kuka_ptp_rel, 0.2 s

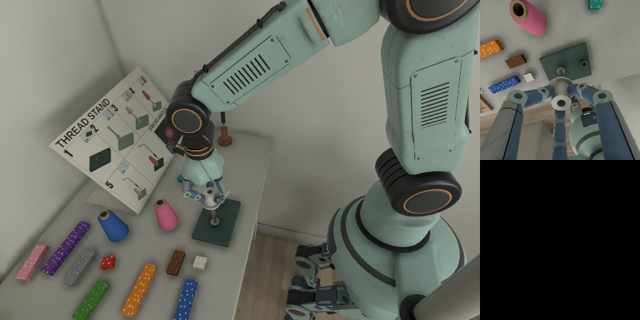R joints -16 11 110 -2 52 150, 401 117 169, -3 1 -100, -69 -73 1, 27, tips 0 -18 146, 18 11 146, -21 12 146. Torso joints 271. Base. Camera 209 419 668, 23 -64 -73, -94 -33 -1

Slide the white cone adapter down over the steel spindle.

PTP_REL {A1 0.11, A2 0.61, A3 0.20, A4 0.27, A5 -0.66, A6 -0.26}
GRIP(12.1)
